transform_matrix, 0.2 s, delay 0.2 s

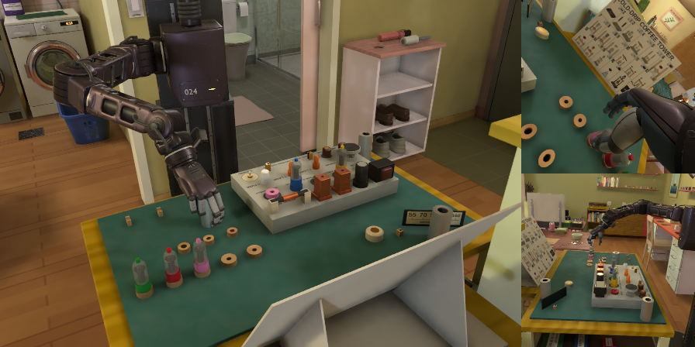R 614 -72 129, 0 0 -100, 90 44 0, 42, tips 12 12 104, 20 66 105, 6 67 105, -8 34 55, -18 32 50. Base. Camera 1367 -146 640, -85 21 -49, 27 96 -4
matrix: -0.437 0.899 0.002 0.614 0.899 0.437 0.002 -0.072 0.001 0.002 -1.000 0.129; gripper: 0.042; thumb: 0.012 0.012 0.104; index: 0.020 0.066 0.105; middle: 0.006 0.067 0.105; ring: -0.008 0.034 0.055; little: -0.018 0.032 0.050
base: 0.000 0.000 0.000

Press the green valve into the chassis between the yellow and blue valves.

matrix: -0.546 0.838 -0.001 0.649 0.838 0.546 0.001 -0.167 0.001 0.000 -1.000 0.129; thumb: 0.013 0.012 0.104; index: 0.020 0.067 0.106; little: -0.017 0.032 0.050
